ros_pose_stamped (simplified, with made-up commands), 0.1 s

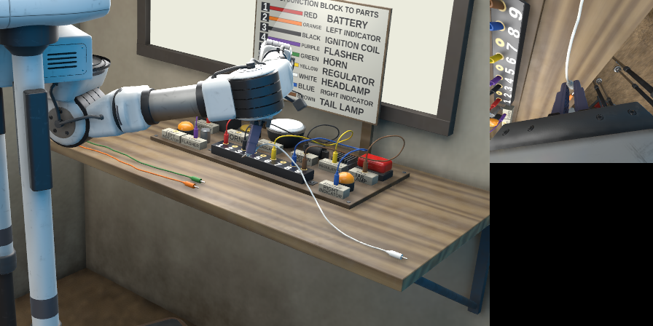R 677 58 120, -16 9 -98, -49 -87 0, 11. Base. Camera -218 -1372 727, 49 80 -36, 86 -51 5
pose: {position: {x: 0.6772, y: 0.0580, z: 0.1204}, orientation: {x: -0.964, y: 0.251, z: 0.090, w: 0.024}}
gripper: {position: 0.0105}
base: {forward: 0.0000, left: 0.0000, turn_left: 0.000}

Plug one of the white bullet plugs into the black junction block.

pose: {position: {x: 0.6944, y: 0.0679, z: 0.1213}, orientation: {x: -0.981, y: 0.192, z: 0.034, w: 0.008}}
gripper: {position: 0.0000}
base: {forward: 0.0001, left: 0.0000, turn_left: 0.000}
